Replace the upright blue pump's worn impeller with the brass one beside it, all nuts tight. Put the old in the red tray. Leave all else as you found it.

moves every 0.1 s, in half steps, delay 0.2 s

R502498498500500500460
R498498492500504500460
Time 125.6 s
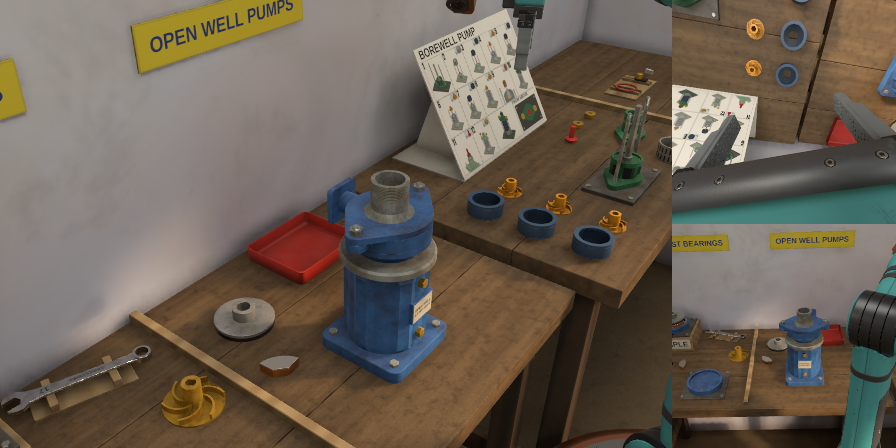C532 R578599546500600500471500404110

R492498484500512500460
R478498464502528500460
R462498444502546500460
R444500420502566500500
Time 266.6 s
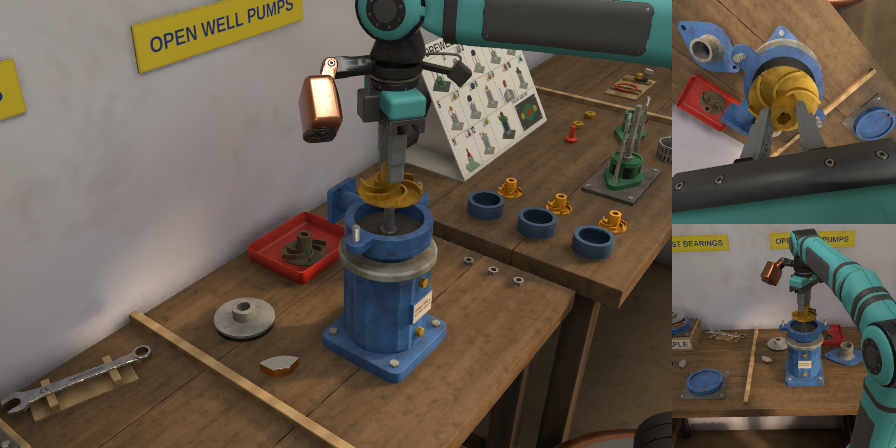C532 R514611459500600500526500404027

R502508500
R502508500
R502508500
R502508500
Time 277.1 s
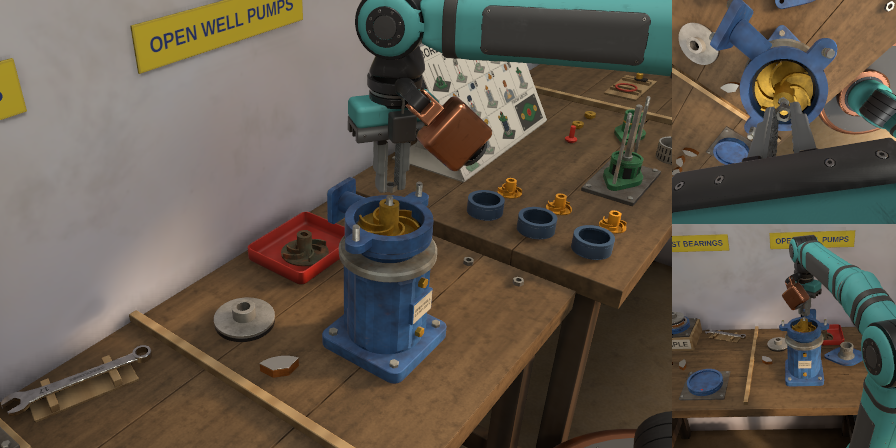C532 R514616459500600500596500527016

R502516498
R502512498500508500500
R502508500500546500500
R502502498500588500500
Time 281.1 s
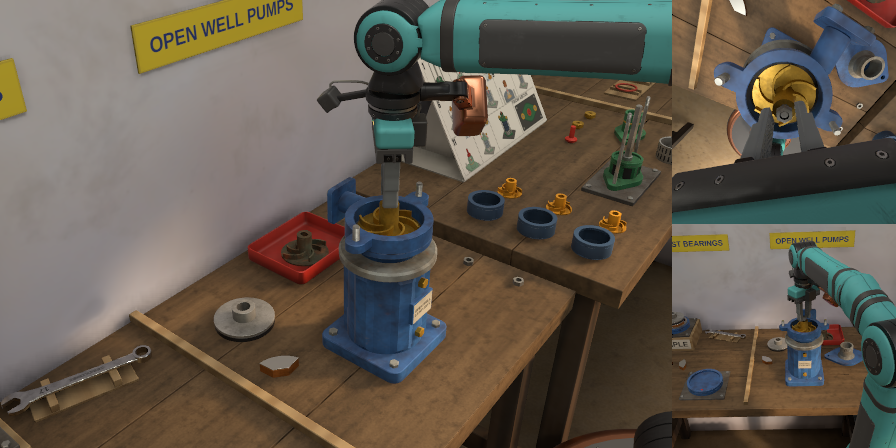C532 R514620459500600500490500599026

R502498498500362500500
R502498500500362500500
R502496500500362500500
R504496500500364502500
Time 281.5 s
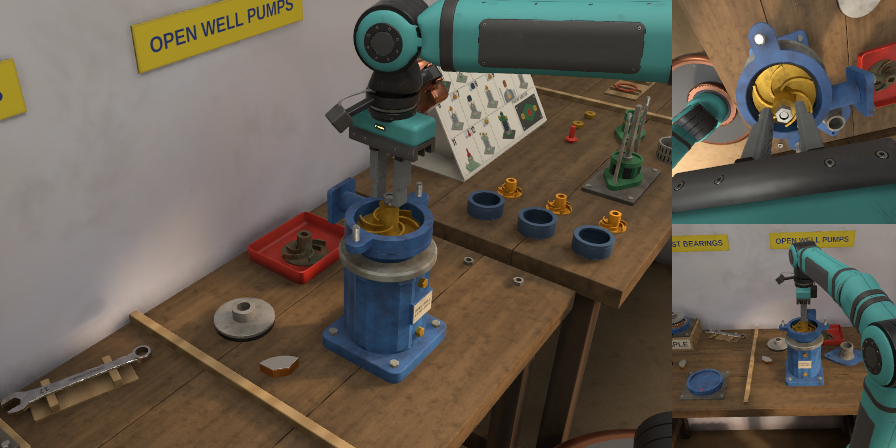C532 R514620459500600500420500560026

R502498498500364502500
R504498498500364502500
R502498498500362500500
R502498500500362500500
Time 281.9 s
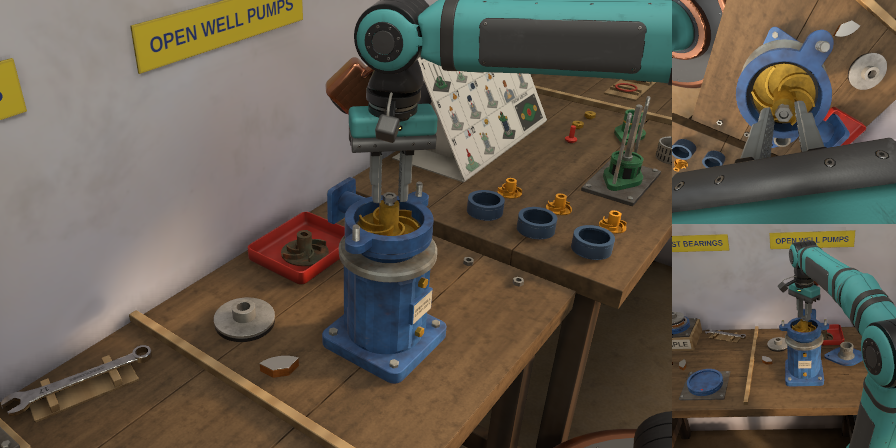C532 R514620459500600500402500482026

R502498500500362500500
R502498500500364502500
R502498500500364502500
R502498500500364500500
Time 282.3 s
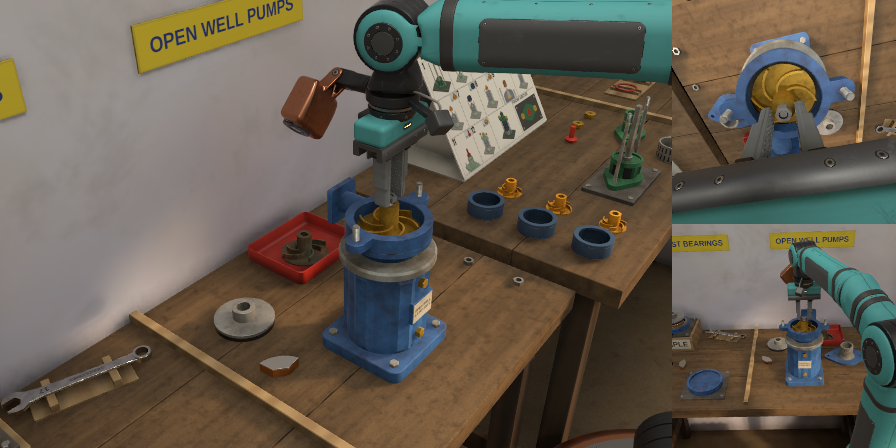C532 R514620459500600500448500415026

R502498500500362500500
R502498498500362500500
R502498498500362500500
R502498498500364500500
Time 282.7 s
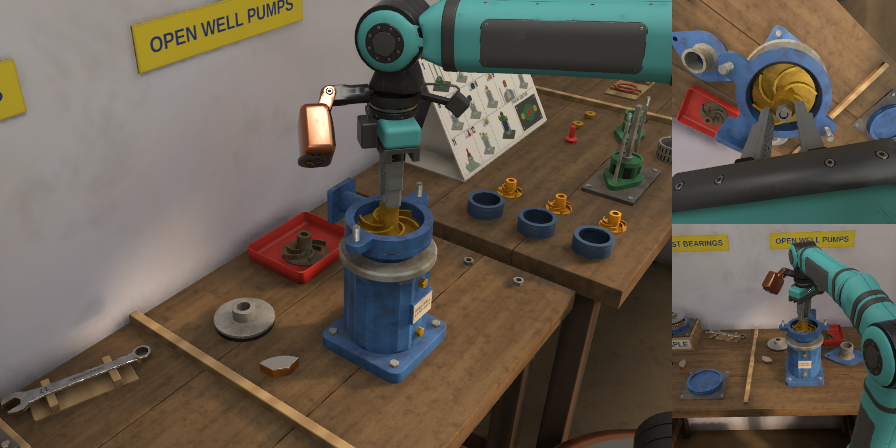C532 R514620459500600500528501404026

R500498500500364498500
R500498500500364498500
R500498500500362498500
R502498500500362500500
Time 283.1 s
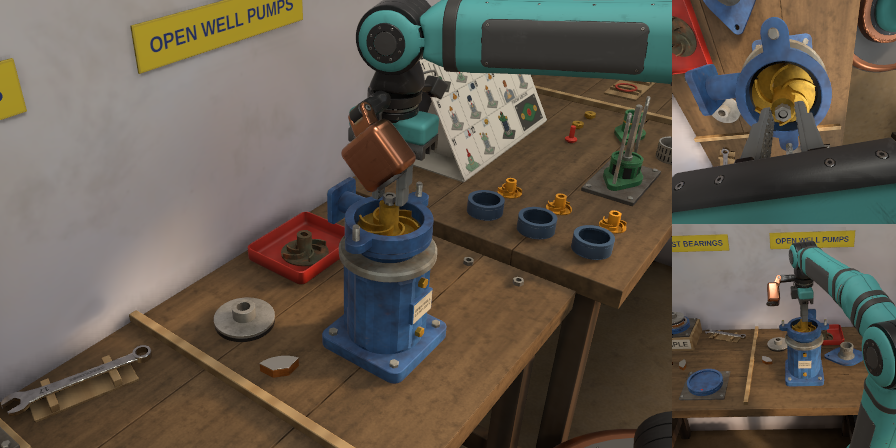C532 R514620459500600501589501455026

R502498500500392500500
R502498500500436500474
R502498498
hold
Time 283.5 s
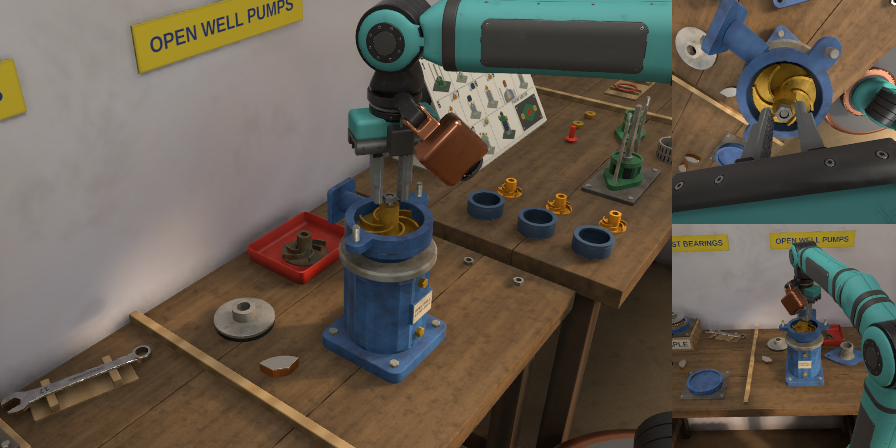C532 R514620459499600500596501528026

hold
R502498498500502500500
R502498498500530500500
R502498498500574500500
R502498498500612500500
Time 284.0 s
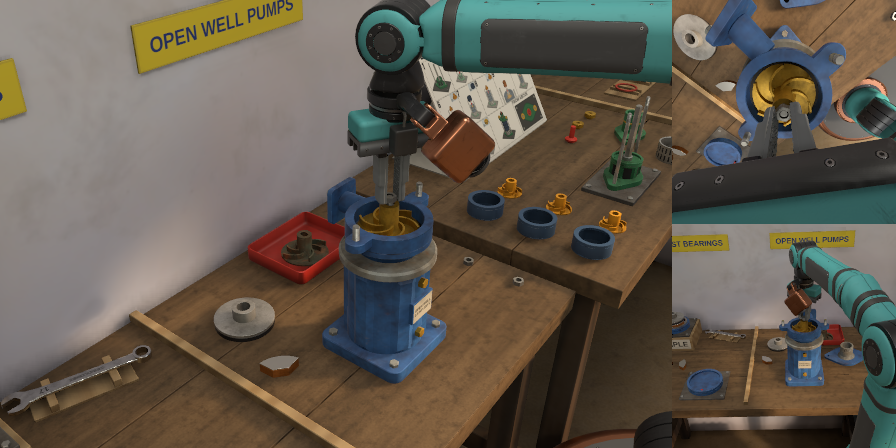C532 R514620459500600500594500533016

R502498498500630500500
R502498498498636500500
R502498498498638500500
R502498498500638502500
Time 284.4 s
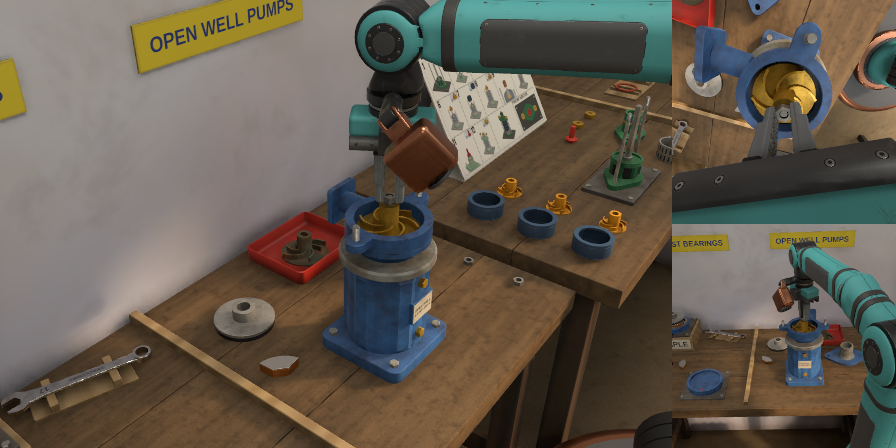C532 R514620459500600501598500479016

R502498498500636502500
R502498498500636502500
R502498498500636502500
R502498498500638502500
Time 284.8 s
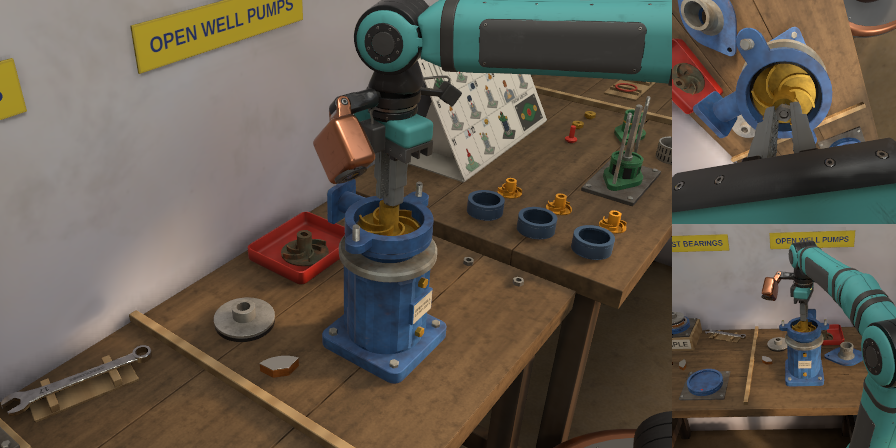C532 R514620459500600500550500413016

R502498498500638502500
R502498498500638500500
R502498498500636500500
R502498498500636500500
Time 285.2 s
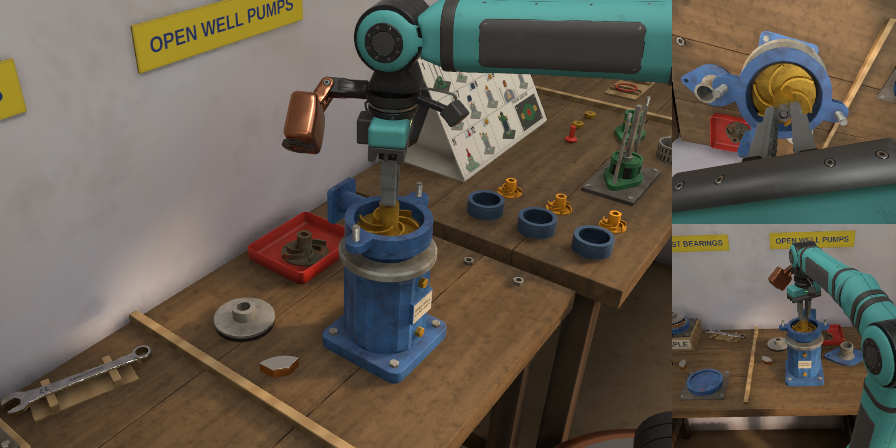C532 R514620459500600500470500405016

R502498498500638500500
R502498498500638500500
R502498498500638500500
R502498498500636500500
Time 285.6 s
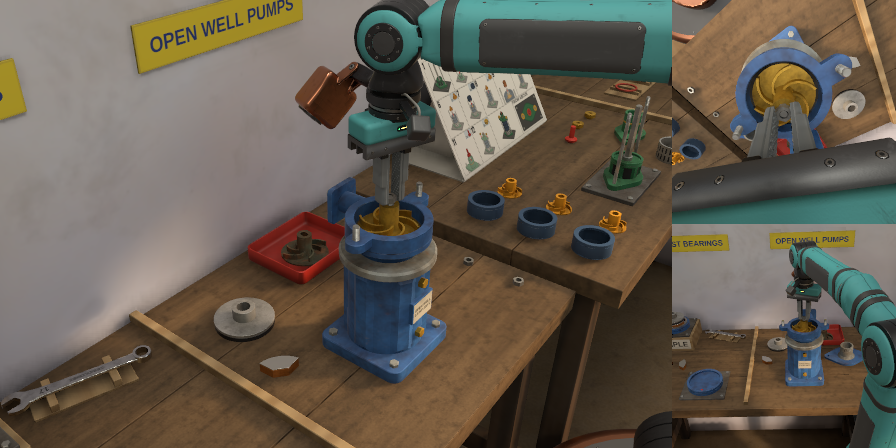C532 R514620459500600500414500448016

R502498498500636500500
R502498498500636500500
R502498498500638500500
R502498498500638500500
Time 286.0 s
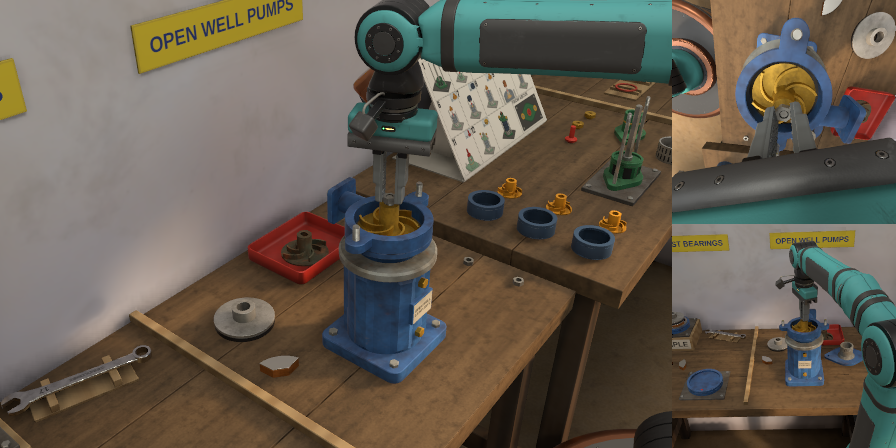C532 R514621459500600500404500529016

R502498498500638500500
R502498498500636500500
R502498498500616500500
R502498498500572500500
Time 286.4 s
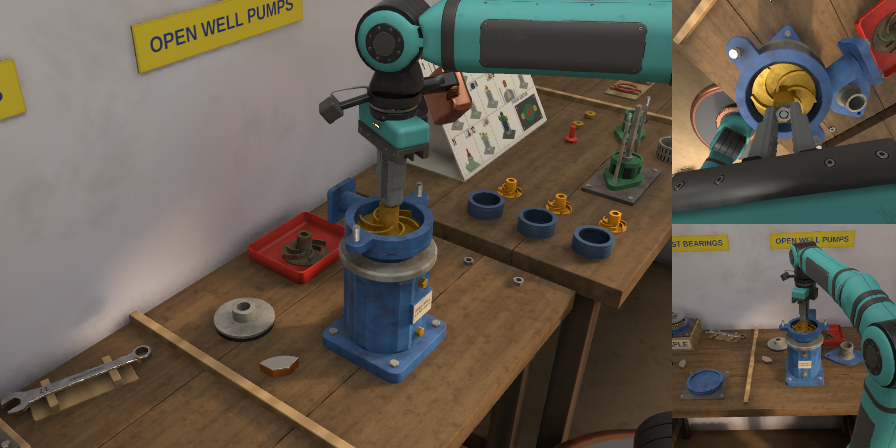C532 R514621459500600500457500590016

R502498498500532500500
hold
hold
hold
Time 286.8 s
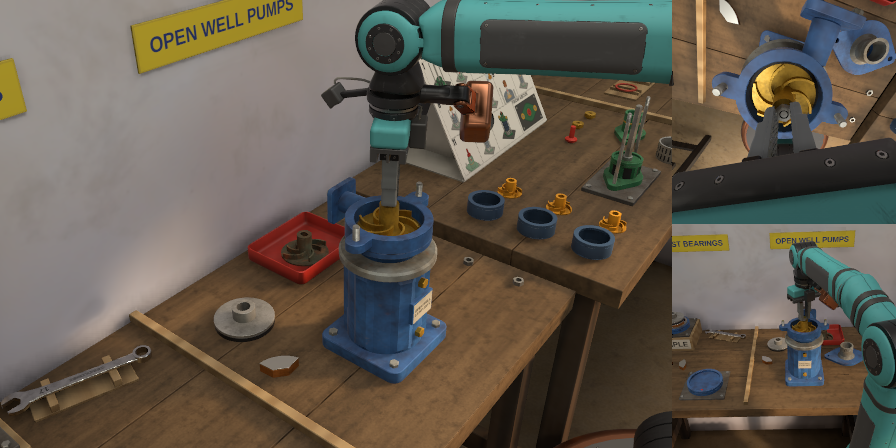C532 R514621459500600500517500599016

R502498498500500500510
hold
hold
hold
